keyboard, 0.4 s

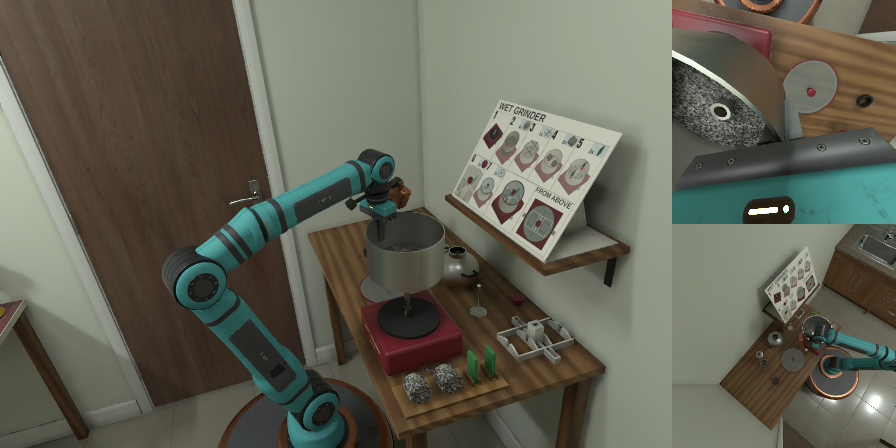R 53 635 1153, -2 100 5, -61 -6 79, 4. Camera 926, -5 45 89, 99 12 0

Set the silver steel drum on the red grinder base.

> d1 r1 s27 e5 x4
